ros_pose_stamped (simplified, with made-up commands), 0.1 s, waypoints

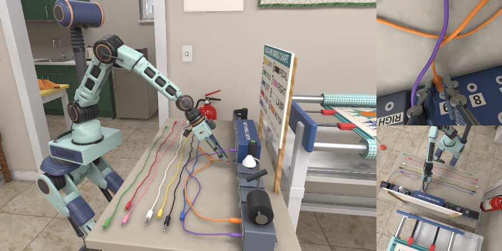R 682 91 55, 57 14 -81, -25 97 0, 15. Base. Camera 918 -838 548, -37 86 -35, 92 39 0
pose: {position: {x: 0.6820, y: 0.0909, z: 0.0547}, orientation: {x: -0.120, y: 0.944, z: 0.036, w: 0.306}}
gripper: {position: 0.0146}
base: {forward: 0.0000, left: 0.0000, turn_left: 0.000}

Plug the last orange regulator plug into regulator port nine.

pose: {position: {x: 0.6833, y: 0.0916, z: 0.0560}, orientation: {x: -0.127, y: 0.942, z: 0.038, w: 0.308}}
gripper: {position: 0.0002}
base: {forward: 0.0008, left: -0.0003, turn_left: 0.000}
